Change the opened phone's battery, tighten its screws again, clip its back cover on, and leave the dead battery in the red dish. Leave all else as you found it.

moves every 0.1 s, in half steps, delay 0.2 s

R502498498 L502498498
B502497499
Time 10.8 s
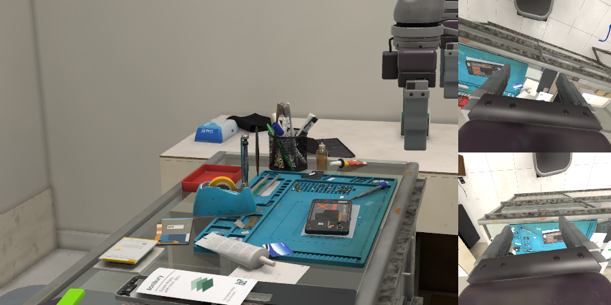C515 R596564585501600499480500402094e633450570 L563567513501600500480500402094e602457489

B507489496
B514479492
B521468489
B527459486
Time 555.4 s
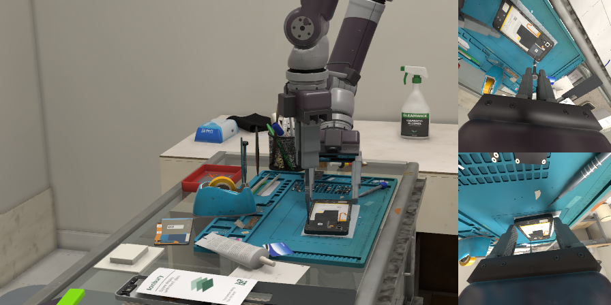C515 R544614587488580441598500480074e582506622 L530589560500600500507500400014e561470550

L502502500500616500500
L504502500500616500500
L504502500500616500500
L504502500500616500500
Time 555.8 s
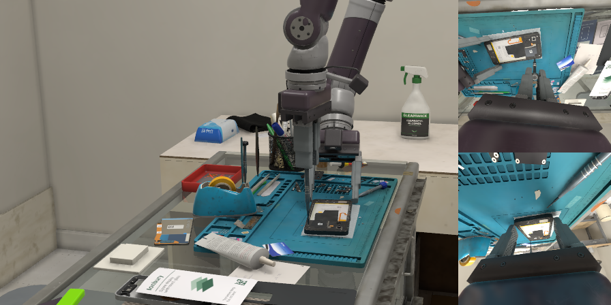C515 R544614587488580441598500480074e582506622 L530589560501600500424501435014e561470550

L502502500500616500500
L502502500500616500500
L504502500500616502500
L504502500500616502500
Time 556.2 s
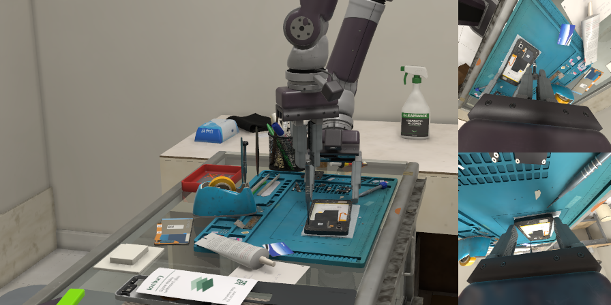C515 R544614587488580441598500480074e582506622 L530589560501600500400501503014e561470550

L502502498500616500500
L502502498500616500500
L502500498500608500500
L502496500500570502500
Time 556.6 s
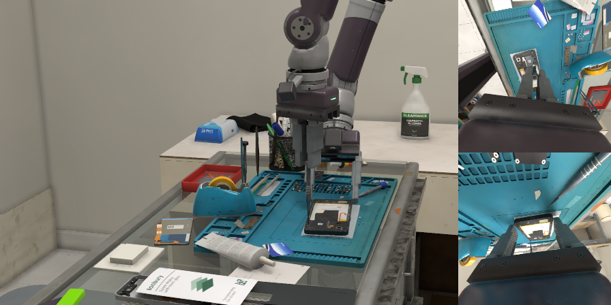C515 R544614587488580441598500480074e582506622 L530589560501600500435501576014e561470550

L502492500500522502500
L502492500500460500500
L502496500500412500500
L502498500500390500500
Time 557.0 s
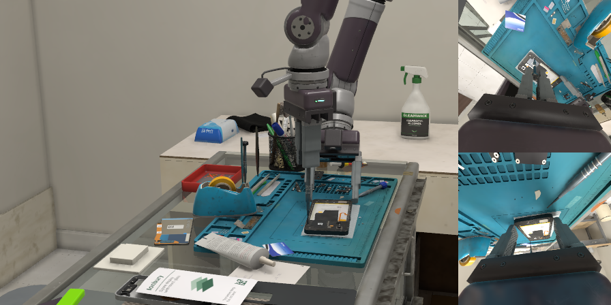C515 R544614588488580441598500480074e582506622 L531588560500600500466500594014e562469550

L502498502500384500500
L502498502500384500500
L500498500498386500500
L500498500500386500500
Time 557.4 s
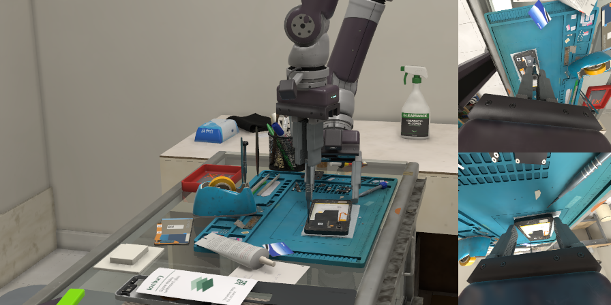C515 R544614587488580441598500480074e582506622 L531588560501600500409501542014e562469550

L502498500500386500500
L502500500500384500500
L502500500500386500500
L502498500500386500500
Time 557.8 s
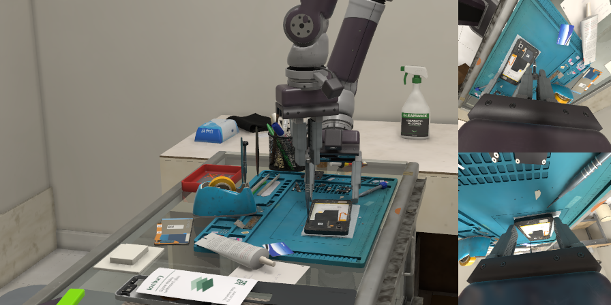C515 R544614587488580441598500480074e582506622 L530588560501600500408501462014e562469550

L502498500500386500500
L502498500500384500500
L502498498500384500500
L502498498500384500500
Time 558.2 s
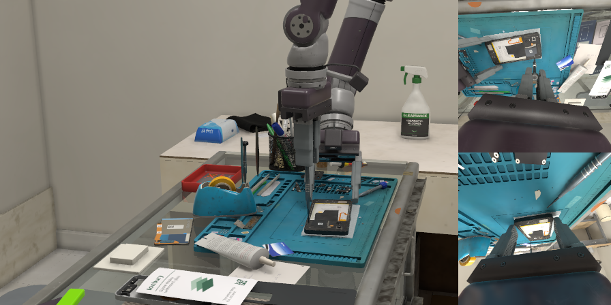C515 R544614587488580441598500480074e582506622 L530588560501600500466500406014e562470550

L502498500500386500500
L502498500500386500500
L502498500500386500500
L504498500500384500500
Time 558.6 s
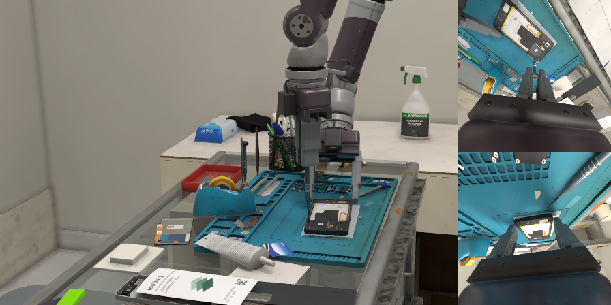C515 R544614587488580441598500480074e582506622 L530588560501600500547500412014e562469550

L504500500498384502500
L502500500498386502500
L502498500500386500500
L502498500500386500500
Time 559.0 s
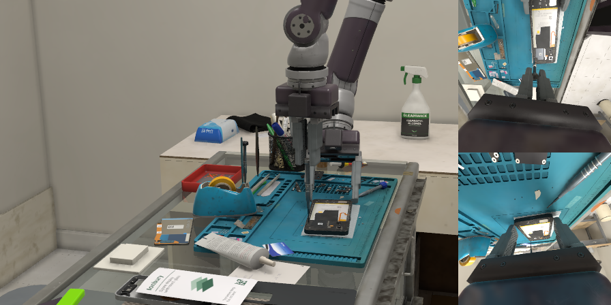C515 R544614587488580441598500480074e582506622 L530588560501600500597499476014e562470550

L504498500500384502500
L504498500500384502500
L502498502500394500500
L502500502500432500500
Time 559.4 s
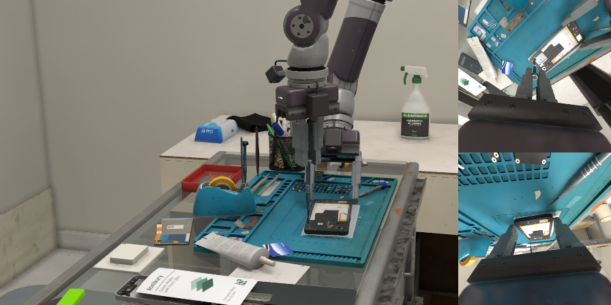C515 R544614587488580441598500480074e582506622 L531588560500600500583500556014e562469550

L502500500500474500500
hold
hold
hold
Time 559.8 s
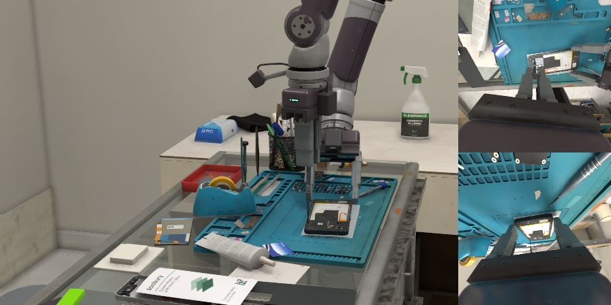C515 R544614588488580441598500480074e582506622 L531588560501600500554500584014e562470550

L504502500
L504504500
L504504500500498500500
L502502500
hold
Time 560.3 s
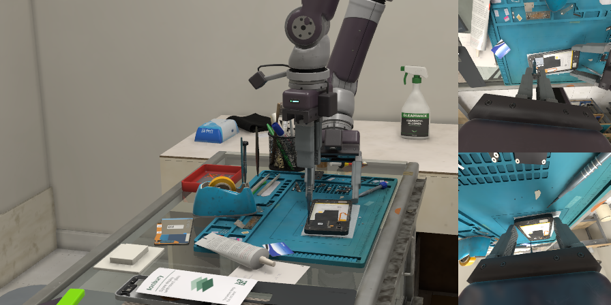C515 R544614587488580441598500480074e582506622 L531589560501600500554500584014e562470550

hold
hold
L502502500500508500500
L502502498500546500500
L502502498500588500500
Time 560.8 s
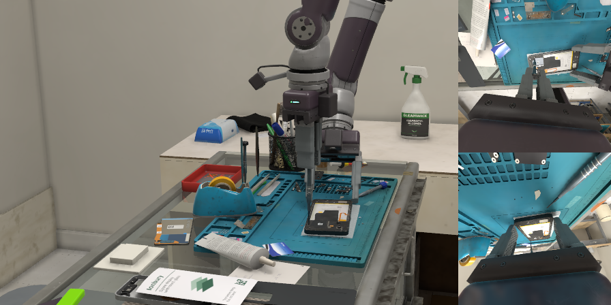C515 R544614587488580441598500480074e582506622 L531589560501600500553500585014e562470550

L502502498500612500500
L500502500500616500500
L500502500500616500500
L500502500500616500500
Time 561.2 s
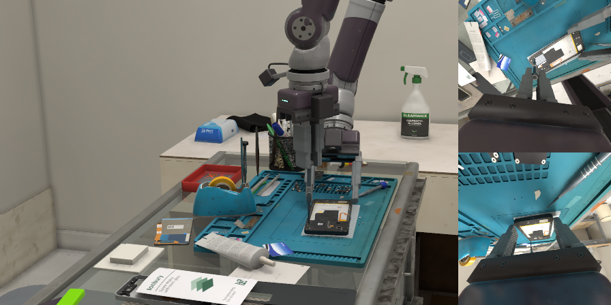C515 R544614587488580441598500480074e582506622 L531589560501600500593499537014e562470550

L502502500500616500500
L502502500500616500500
L502502500500616500500
L500502500500618500500
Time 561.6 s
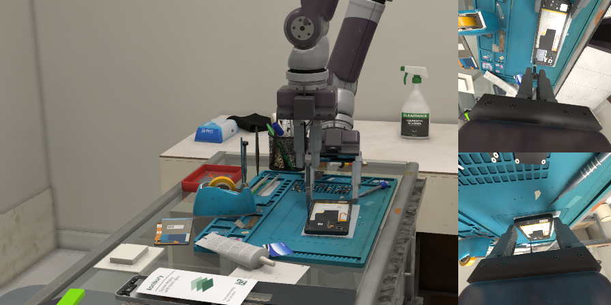C515 R544614587488580441598500480074e582506622 L530589560500600500590499457014e562470550

L502502500500618498500
L502502502500616498500
L502502502500616500500
L502502500500618500500
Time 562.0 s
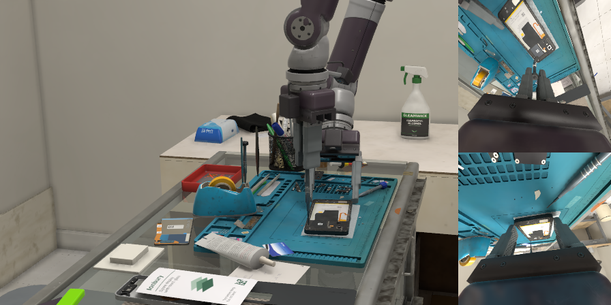C515 R544614587488580441598500480074e582506622 L530589560501600500528500404014e562470550

L502502500500616500500
L504502500500616500500
L504502500500616500500
L504502500500618500500
